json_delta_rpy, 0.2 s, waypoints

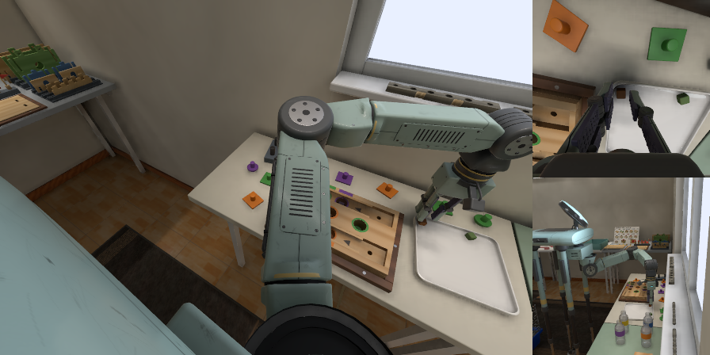R 716 -149 48, 0 0 -100, 26 -96 0, 25. Base. Camera 223 43 514, 58 37 -73, 54 -84 0

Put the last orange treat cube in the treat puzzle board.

{"arm": {"position": {"x": 0.8, "y": 0.5, "z": -12.0}, "rotation": {"roll": 0.0, "pitch": 0.0, "yaw": 0.5}}}
